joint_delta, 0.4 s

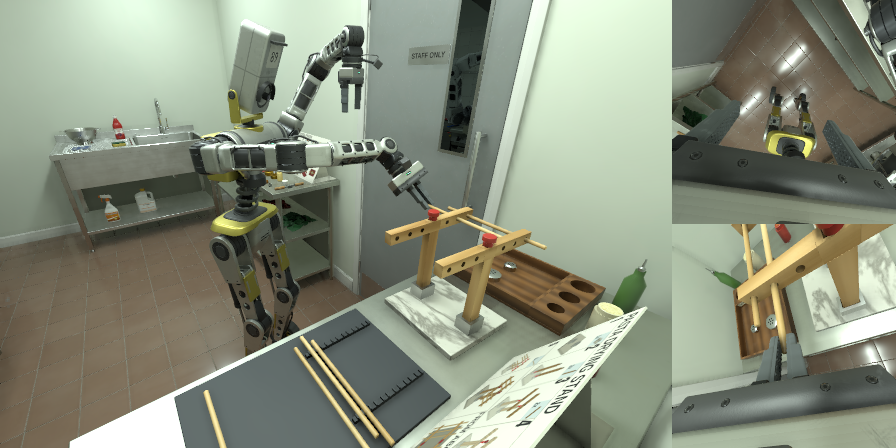R joints 96 2 -97 54 -123 67 -75, 691 -25 251, 71 -11 -70, -52 -74 -42, 9. L joints 157 22 -126 79 -32 102 -137, 380 136 501, 0 0 -100, 0 -100 0, 110. Torso joints 481. Base. Camera 783 -926 602, -36 83 -44, 92 40 0

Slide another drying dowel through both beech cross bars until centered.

R486476510378523448411491
